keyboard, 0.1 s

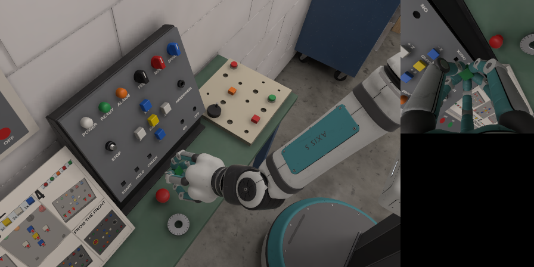R -28 687 353, -62 65 45, -59 1 -81, 18, tips 0 -19 147, 17 -6 146, 9 13 146, -9 13 145, -16 -5 146. Base. Camera 831, 3 83 56, 100 -4 0

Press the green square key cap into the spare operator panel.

> a16 f2 s13 i2 j3 x15
